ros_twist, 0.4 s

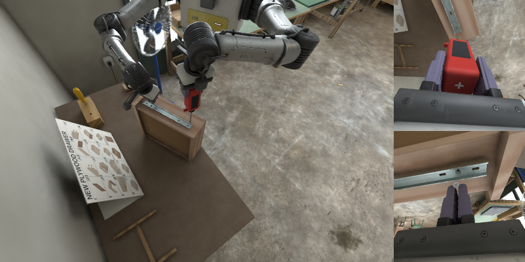R 542 -64 1096, -31 1 -95, -13 -99 3, 3. L 586 137 1279, -12 -15 -98, -77 63 -1, 42. Base. Camera 976 298 1700, -50 -17 -85, -39 92 5

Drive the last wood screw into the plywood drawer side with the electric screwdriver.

right_twist: {linear: {x: -0.061, y: 0.007, z: -0.031}, angular: {x: -0.06, y: -0.57, z: 0.02}}
right_gripper: {position: 0.004}
left_twist: {linear: {x: 0.000, y: 0.000, z: 0.000}, angular: {x: 0.00, y: 0.00, z: 0.00}}
left_gripper: {position: 0.032}
cmd_vel: {linear: {x: 0.000, y: 0.000}, angular: {z: 0.000}}
